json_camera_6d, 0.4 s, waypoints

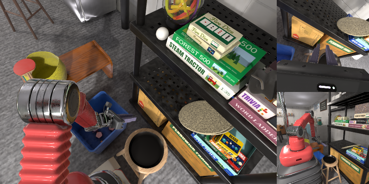R -36 152 968, 68 4 73, 66 39 -64, 23. Camera 1567, 6 -49 -87
{"arm": {"position": [-0.036, 0.152, 0.968], "rotation": [0.314, -0.918, -0.241, 0.659, 0.394, -0.641], "gripper": 0.023}}

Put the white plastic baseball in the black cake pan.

{"arm": {"position": [-0.026, 0.064, 0.907], "rotation": [0.326, -0.902, -0.283, 0.654, 0.431, -0.621], "gripper": 0.039}}
